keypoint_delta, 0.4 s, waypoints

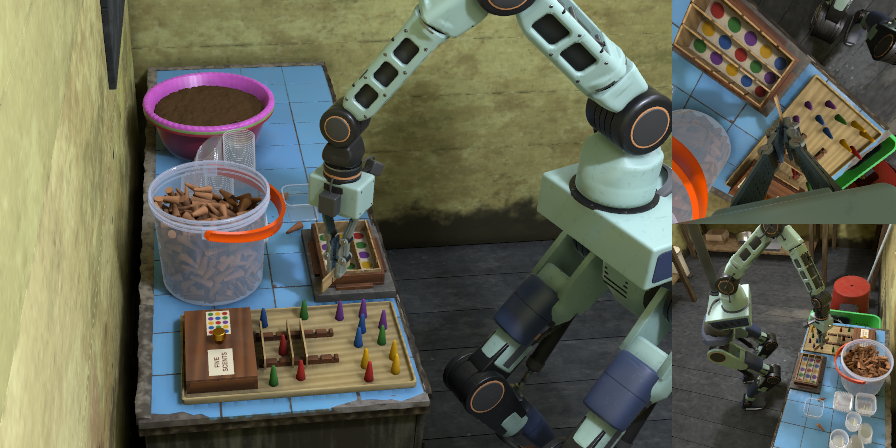R 30 1010 1428, -2 100 -1, 88 1 -48, 2. Base. Camera 1109, 2 54 84, 100 -3 0

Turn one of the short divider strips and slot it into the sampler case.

R511500594504499507485499499 B500500500
